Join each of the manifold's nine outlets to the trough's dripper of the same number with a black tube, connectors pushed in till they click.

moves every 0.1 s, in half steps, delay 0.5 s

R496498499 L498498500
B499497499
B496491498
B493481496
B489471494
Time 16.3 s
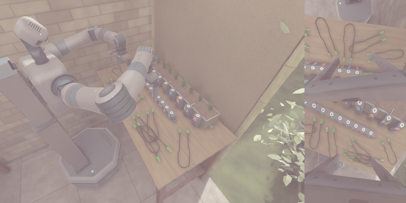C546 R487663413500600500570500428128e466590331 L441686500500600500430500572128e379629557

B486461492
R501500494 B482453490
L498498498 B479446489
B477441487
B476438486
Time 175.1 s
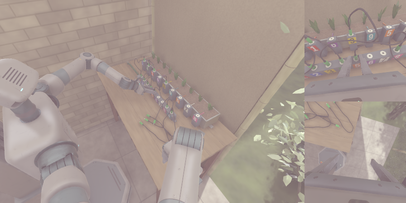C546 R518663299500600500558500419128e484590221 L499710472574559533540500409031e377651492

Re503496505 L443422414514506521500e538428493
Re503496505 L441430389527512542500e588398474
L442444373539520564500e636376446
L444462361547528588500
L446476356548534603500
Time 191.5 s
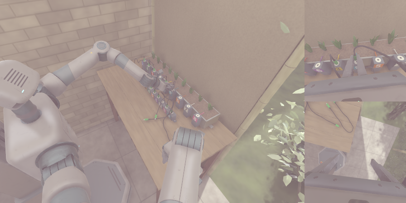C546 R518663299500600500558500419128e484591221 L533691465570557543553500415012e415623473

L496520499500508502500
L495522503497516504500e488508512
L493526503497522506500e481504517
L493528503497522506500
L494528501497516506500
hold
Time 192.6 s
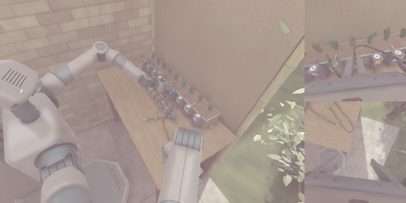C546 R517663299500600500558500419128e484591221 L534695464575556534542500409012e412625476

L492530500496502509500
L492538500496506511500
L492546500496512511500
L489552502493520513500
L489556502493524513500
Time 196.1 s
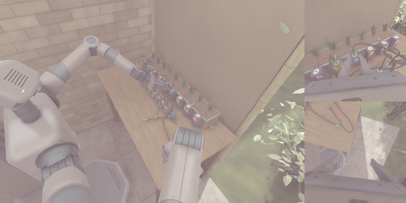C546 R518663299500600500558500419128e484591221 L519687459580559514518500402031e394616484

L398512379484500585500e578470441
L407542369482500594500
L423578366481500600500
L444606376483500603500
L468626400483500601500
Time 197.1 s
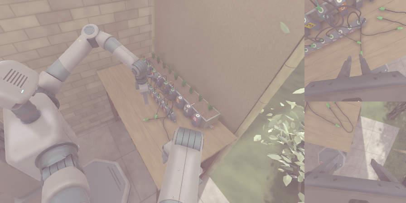C546 R518663299500600500558500419128e484591221 L484692419496600500520500402031e417601463

L500524500
hold
L500502502500500500500
hold
hold
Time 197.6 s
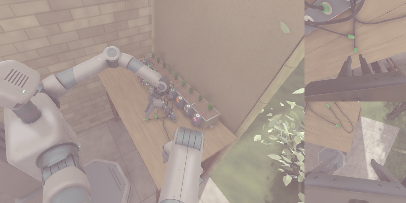C546 R518663299500600500558500419128e484591221 L484711413458590491520500402031e437623450

hold
L496518497500504500500
L494538497500506500500
L493554497
L494556497
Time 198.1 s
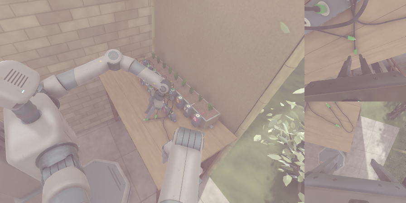C546 R518663299500600500558500419128e484591221 L484712413457590491520500402031e438624449

L496546499
L496534499
hold
L498508500500500498500
hold
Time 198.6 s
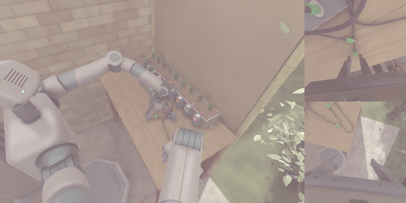C546 R518663299500600500558500419128e484591221 L484719413456590492518500402031e439629448

L498500500500500498470
hold
hold
hold
hold
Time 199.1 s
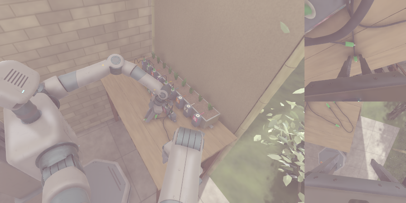C546 R518663299500600500558500419128e484591221 L484723412457590492517500402031e439631448

hold
L494488499
L489478496
L481456490501500496500
L474434485501500492500
L466402484501500482500
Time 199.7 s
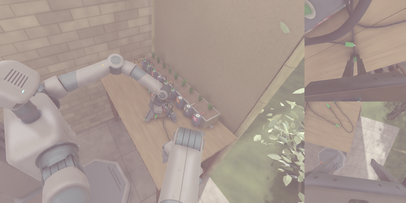C546 R518663299500600500558500419128e484591221 L484723412457590492518500402012e439631448

L459376488504500470500
L457350502504500456500
L459334523506500444500
L472330554506500434500e346356585
L484338585507500428500
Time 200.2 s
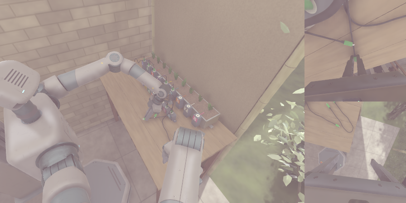C546 R518663299500600500558500419128e484591221 L481717411459591493517500402012e436623451

L503360616510500427500
L519382640510502425500
L536410657510502425500
L546432669510502423500e337536590
L555458675510500423500e350564584
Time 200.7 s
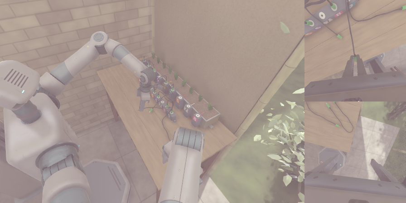C546 R518663299500600500558500419128e484591221 L475688414491600498517500401012e411596466

L560476678512500423500e366586577
L569498678512500423500e388612569
L571516676512500423500e405630560
L576534671511500429500e434642549
L575550663510500437500e459640537
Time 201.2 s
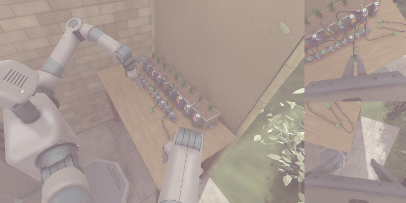C546 R518663299500600500558500419128e484591221 L480669442540591505516498401012e377595483

L574564650509500451500
L571574633507498465500
L565578612504498478500
L558576590
L548566568
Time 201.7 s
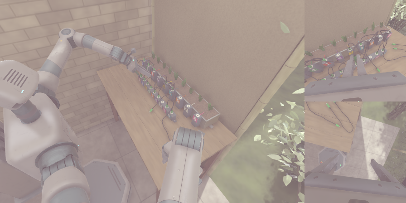C546 R518663299500600500558500419128e484591221 L493669476579561511515499401012e359618494

L539558550e554528492
L528544536
L520530522
hold
L503506505
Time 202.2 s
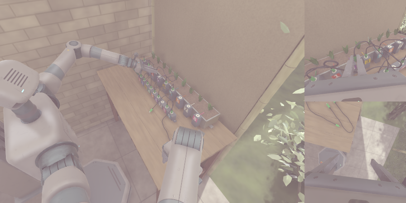C546 R518663299500600500558500419128e484591221 L506683500589544513515500401012e364634495

hold
hold
hold
hold
Re507488503 L499506496
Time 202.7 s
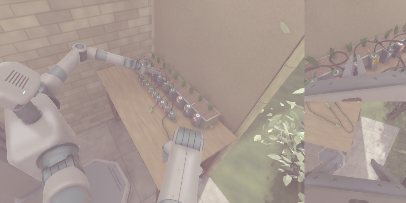C546 R518663299500600500558500419128e484592221 L511690506589544514516500401012e369637495

L499512494
L499518494
L499522496
L498522498500492502500
L496524499499484504500
L496528499499476506500
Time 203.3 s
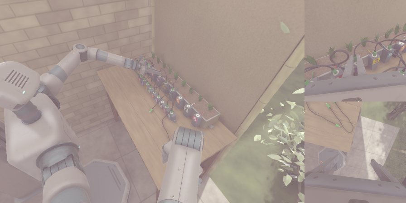C546 R518663299500600500558500419128e484591221 L511691506589544514516500401012e369637495

L494538501499474508500
L494546501496472509500
L492552500496474511500
L492556500493474513500
L490554498493474513500e532518490
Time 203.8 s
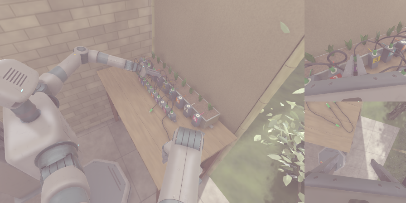C546 R517663299500600500558500419128e484591221 L511694506588544520522500402012e370643495

L490554498493474513500e539512489
L490554498493476513500
hold
L490550498
hold
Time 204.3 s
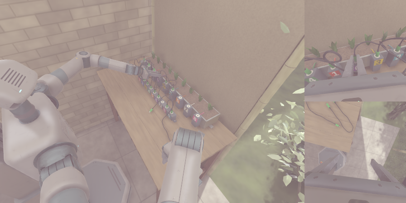C546 R517663298500600500558500419128e484591221 L512695506583544535539500408012e373650493

hold
hold
L490544498494498511500
hold
hold
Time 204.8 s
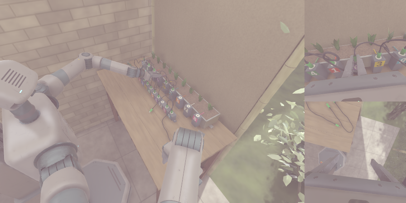C546 R517663299500600500558500419128e484591221 L512697506579544543548500412012e376651492

R500498502500500500460 L492532500494500509500
R500498502500500500460 L494520501497500506500
R500498502500500500460 L495508503497500504500
R497498504500500500460 L495496503500502500518
R496498501500500500464 L495494503
L498488502
L498488500500500500500
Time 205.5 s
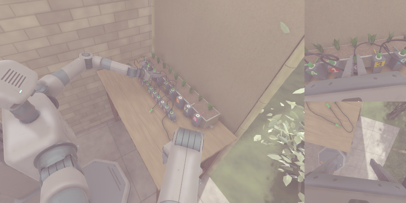C546 R518663298500600500558500419092e484591221 L512697506578544543548500412013e376652492

L496492497
R498498500 L487488493
L472478487
L444454473e455472514
L414432458e434462518
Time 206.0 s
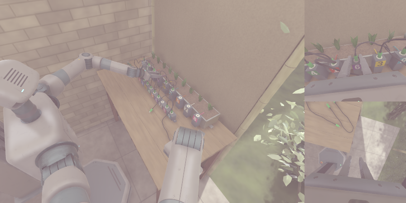C546 R518663299500600500558500419031e484591220 L511696507579544543547500412031e375651493

L388414445500504502500e408446522
L367410437499510506500e388440520
Re503498505 L354416434498518512500e369432516
Re503496505 L342428432497526518500e352432509
L333450434494532521500e338442498
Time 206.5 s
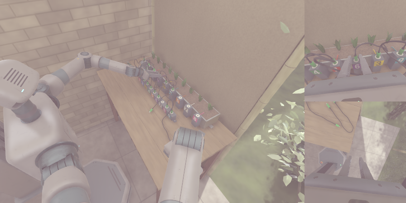C546 R518663299499600500558500419031e484591220 L507692504579545543548500412031e370648494

L327470435494536523500
L324492439492540523500
L326502441492540523500
L343502448492540521500
L366496455492538519500
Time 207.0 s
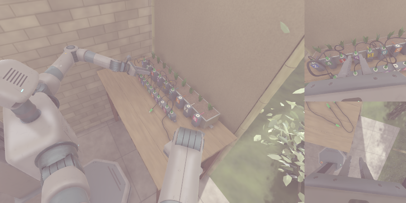C546 R518663299499600500558501419031e484591220 L481676492579549535540502408031e344636496

L401490465493532515500
L431486475496526509500
L460490484497516506500
hold
hold
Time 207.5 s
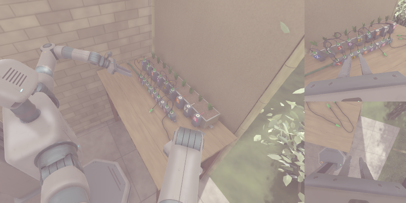C546 R517663299500600500558500419031e484591221 L449675480577562513516502401031e312634490

hold
hold
hold
hold
R496498497 L498498498
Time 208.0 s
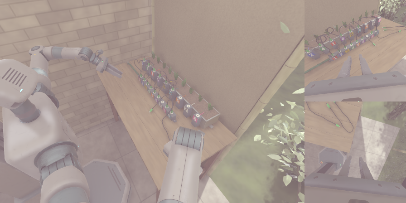C546 R518663299500600500558500419031e484591221 L438673476575567501502500400031e304635486

hold
hold
L500498498
hold
hold
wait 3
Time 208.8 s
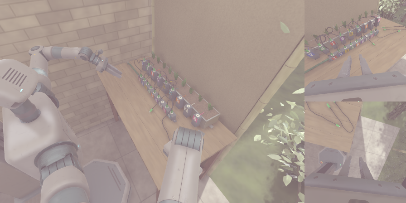C546 R517663299500600500558500419031e484591220 L438673476574567501502500400031e304635486

R496498497500502500500
R497500495500506500500
R497502493502510500500
R498504491504516501500
R496506489504520501500
R496508487506526503500
R494510487506530503500
R494512487507536505500
